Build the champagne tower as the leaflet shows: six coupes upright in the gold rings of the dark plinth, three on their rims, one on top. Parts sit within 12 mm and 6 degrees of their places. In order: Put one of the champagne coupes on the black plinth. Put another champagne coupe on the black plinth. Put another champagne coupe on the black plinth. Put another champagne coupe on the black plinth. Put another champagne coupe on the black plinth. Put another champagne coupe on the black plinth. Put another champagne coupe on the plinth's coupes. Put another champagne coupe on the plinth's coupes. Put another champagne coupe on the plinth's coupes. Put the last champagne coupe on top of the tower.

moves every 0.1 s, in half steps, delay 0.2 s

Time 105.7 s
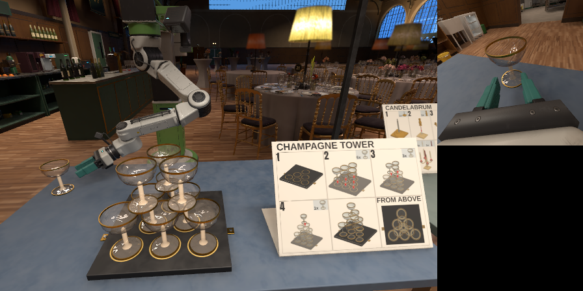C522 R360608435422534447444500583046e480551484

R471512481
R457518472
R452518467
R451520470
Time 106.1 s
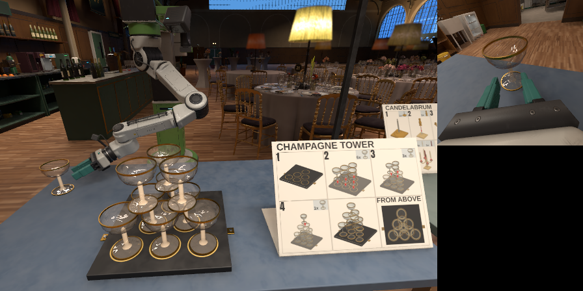C522 R355611432422534447444500583046e475553480

R456518470500500500490
R462516476
R468512478500500500481
R476510484
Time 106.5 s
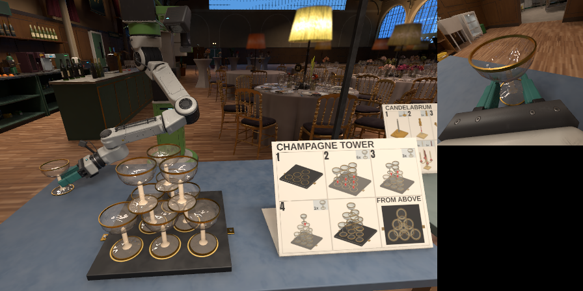C522 R346615425422534448444500583045e465557474

R483506490
R491502495
hold
R500500500
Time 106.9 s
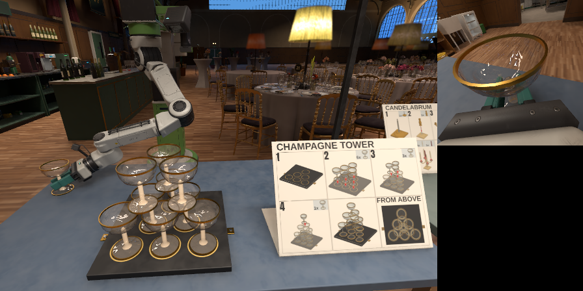C522 R342616423422534448444500583027e461558472

R500500500500500500473
hold
hold
hold
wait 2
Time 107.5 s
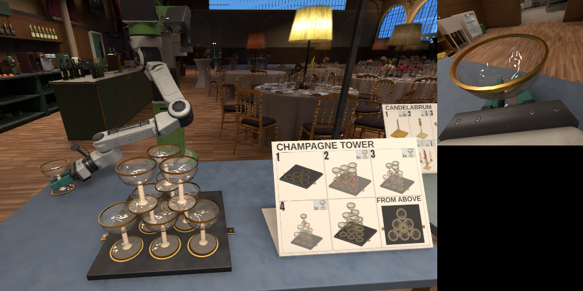C522 R341616423422534448444500583017e461558472

hold
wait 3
R502482499
R504464499
R513442495500498500500e522464489
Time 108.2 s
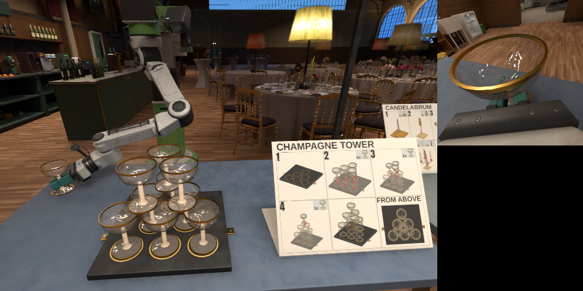C522 R341616423422535448444500583015e461557471

R529430491500492500500e532456494
R553424481500486500500e545452504
R572428475500482500500e556450516
R585434470500480500500e558454526
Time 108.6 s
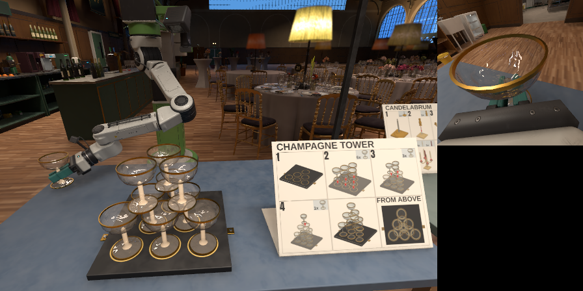C522 R346604422424535445441500581015e468548470

R589438469498478501500e558456531
R591442468498476501500e555458534
R592442467501476502500e551456536
R594442466500476500500
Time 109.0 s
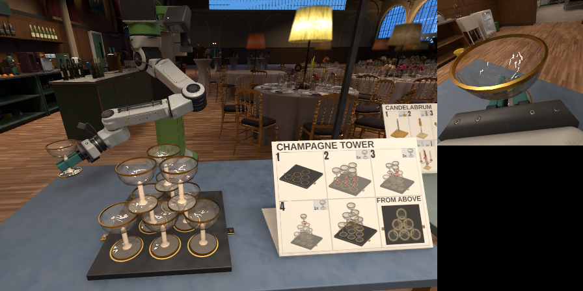C522 R364590415433534434430500571015e480539476

R594444466500476500500
R593444469500476500500
R595444468500476500500
R595446468500476500500
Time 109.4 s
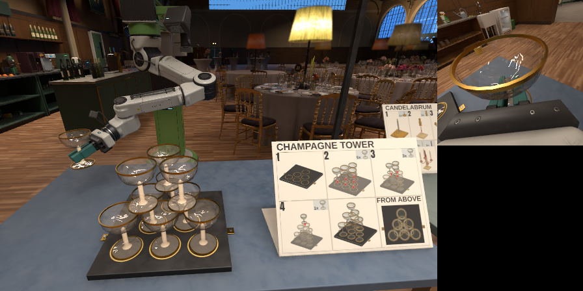C522 R383579408446535423418500558015e490528483

R595446468500476500500e532458541
R595444468498476501500e531476550
R595444468498476501500e527488552
R595444468500476500500e523500551
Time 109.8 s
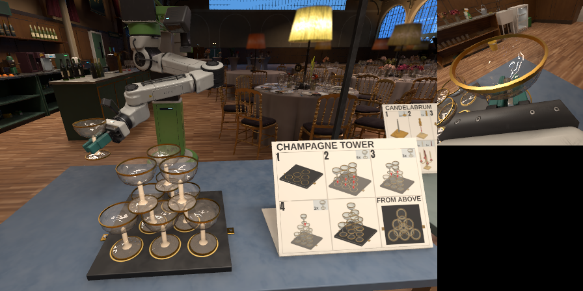C522 R403567402460535415410500543015e497519492

R595444468500476500500e519504548
R598446469500476500500e515504543
R598450469500476500500e510510537
R601456468500476500500e508508531
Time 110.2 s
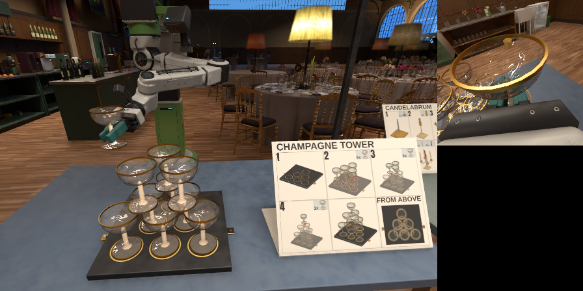C522 R423556395475534410404500527015e501519502

R603462467500476500500e506494521
R601470468499476498500e503496514
R597478468499476498500e504500511
R586486472498480501500
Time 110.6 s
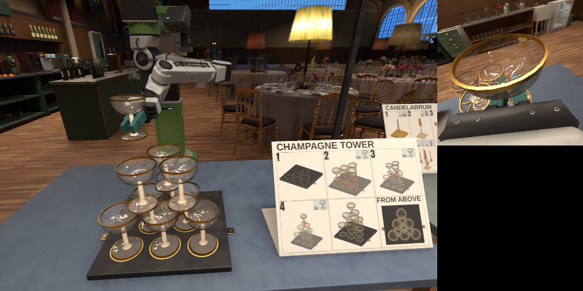C522 R444547388491535407400499510015e503518507

R570492476498484501500
R551496482500488500500
R534500488500492500500
R517500495500496500500
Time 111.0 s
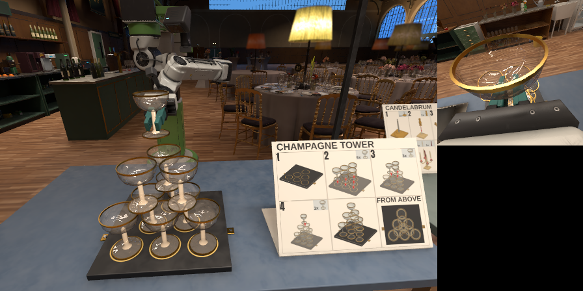C522 R461545382503534406400500496015e503518508

hold
hold
hold
hold
